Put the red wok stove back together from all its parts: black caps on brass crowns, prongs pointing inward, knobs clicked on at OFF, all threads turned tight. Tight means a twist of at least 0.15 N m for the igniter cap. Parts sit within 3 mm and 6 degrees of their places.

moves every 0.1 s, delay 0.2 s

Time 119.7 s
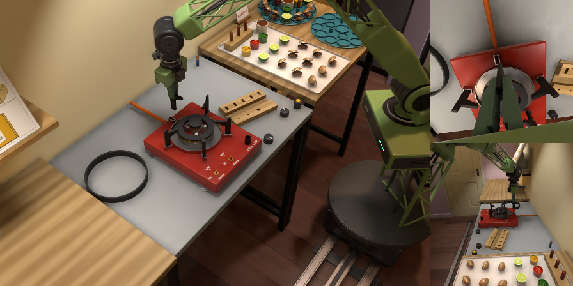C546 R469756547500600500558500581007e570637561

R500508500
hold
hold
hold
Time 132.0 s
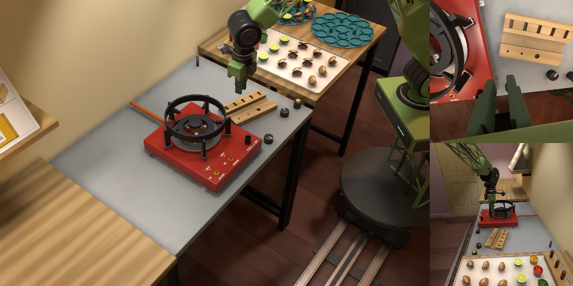C546 R525752553500600499553501585018e617619577

hold
hold
hold
hold
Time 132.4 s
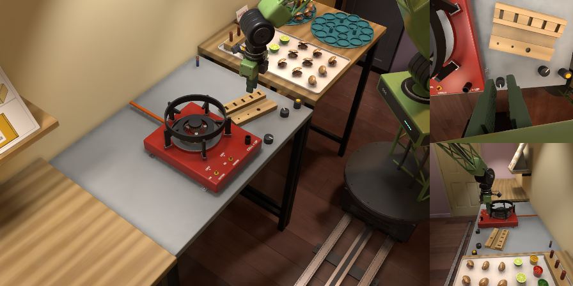C546 R534752554500600499549501587018e623619581

hold
R501501500
R504504502500503500500
R509507505500507500536
R516512508500511500500
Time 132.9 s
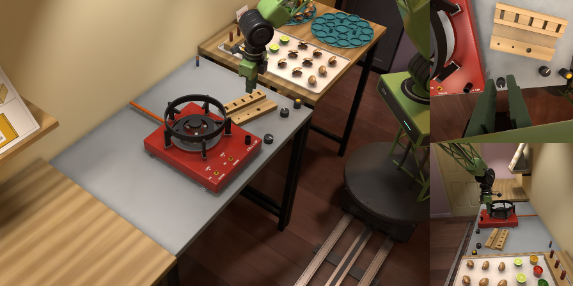C546 R534753554500600499550501587018e623619581

R521516509500514500500
R523519510500516500500
R524520511500516500500
R524520512500516500500
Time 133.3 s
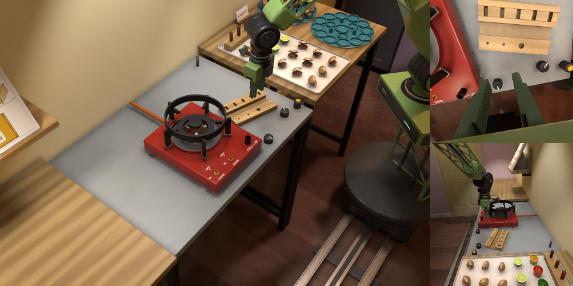C546 R539757556500600499560501580034e624618582

R524520512500517499500
R525521512500517499500
R525522512500517500500
R525522512500517500500
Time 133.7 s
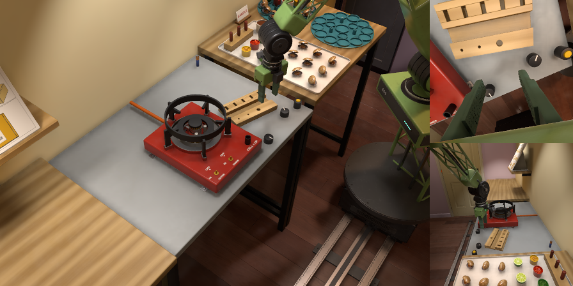C546 R551767562500600499581501559054e626617583

R524523511500517499500
R522523510501515499500
R520521510501513500500
R514516507500510500500
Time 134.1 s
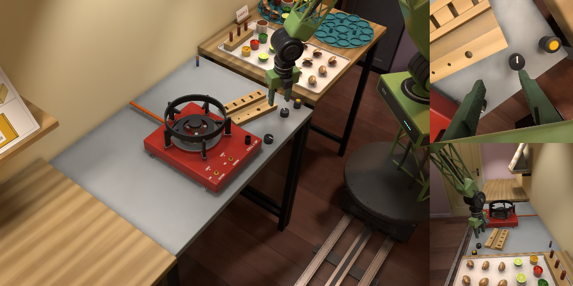C546 R561776567500600499592501539054e625618584

R508511504500506500500
R504507501
hold
R500500500
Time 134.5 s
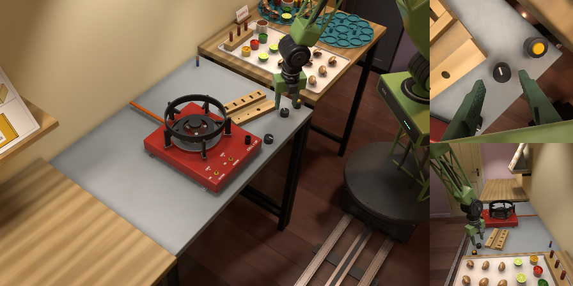C546 R569785570500600500598500521054e622619584

hold
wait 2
R499506500
R499513499
R499517499
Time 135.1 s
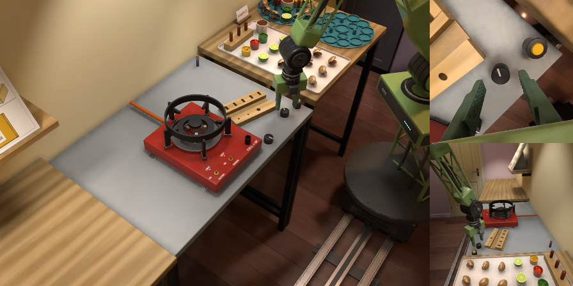C546 R569785570500600500598500521054e622620584

R500516500
R500513500
R500508500
R500504500
